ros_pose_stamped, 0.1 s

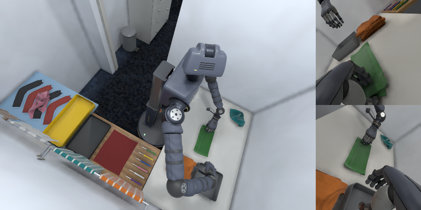R 486 -286 963, 8 -10 -99, 11 99 -9, 44, tips 15 17 124, 21 76 125, 4 77 125, -12 77 121, -28 79 109. L 427 88 800, 2 -17 -98, -14 98 -17, 34, tips 15 -18 124, 21 -65 126, 4 -68 125, -12 -67 122, -27 -71 110. Base. Camera 48 -497 2085, -10 38 -92, 85 51 12
right_pose: {position: {x: 0.4857, y: -0.2855, z: 0.9630}, orientation: {x: 0.054, y: 0.997, z: -0.047, w: 0.041}}
right_gripper: {position: 0.0443}
right_thumb: {thumb_x: 0.0149, thumb_y: 0.0173, thumb_z: 0.1243}
right_index: {index_x: 0.0212, index_y: 0.0765, index_z: 0.1255}
right_middle: {middle_x: 0.0039, middle_y: 0.0765, middle_z: 0.1253}
right_ring: {ring_x: -0.0125, ring_y: 0.0769, ring_z: 0.1212}
right_little: {little_x: -0.0277, little_y: 0.0787, little_z: 0.1095}
left_pose: {position: {x: 0.4268, y: 0.0883, z: 0.7999}, orientation: {x: -0.069, y: 0.994, z: -0.087, w: 0.006}}
left_gripper: {position: 0.0337}
left_thumb: {thumb_x: 0.0150, thumb_y: -0.0176, thumb_z: 0.1244}
left_index: {index_x: 0.0212, index_y: -0.0651, index_z: 0.1260}
left_middle: {middle_x: 0.0037, middle_y: -0.0676, middle_z: 0.1254}
left_ring: {ring_x: -0.0124, ring_y: -0.0674, ring_z: 0.1216}
left_little: {little_x: -0.0274, little_y: -0.0710, little_z: 0.1096}
base: {forward: 0.0000, left: 0.0000, turn_left: 0.000}

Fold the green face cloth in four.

right_pose: {position: {x: 0.4867, y: -0.2857, z: 0.9625}, orientation: {x: 0.054, y: 0.997, z: -0.047, w: 0.040}}
right_gripper: {position: 0.0444}
right_thumb: {thumb_x: 0.0148, thumb_y: 0.0174, thumb_z: 0.1243}
right_index: {index_x: 0.0213, index_y: 0.0771, index_z: 0.1253}
right_little: {little_x: -0.0278, little_y: 0.0791, little_z: 0.1096}
left_pose: {position: {x: 0.4257, y: 0.0848, z: 0.7959}, orientation: {x: -0.064, y: 0.993, z: -0.102, w: 0.003}}
left_gripper: {position: 0.0228}
left_thumb: {thumb_x: 0.0150, thumb_y: -0.0236, thumb_z: 0.1244}
left_index: {index_x: 0.0212, index_y: -0.0581, index_z: 0.1250}
left_middle: {middle_x: 0.0037, middle_y: -0.0626, middle_z: 0.1253}
left_ring: {ring_x: -0.0124, ring_y: -0.0624, ring_z: 0.1216}
left_little: {little_x: -0.0274, little_y: -0.0660, little_z: 0.1096}
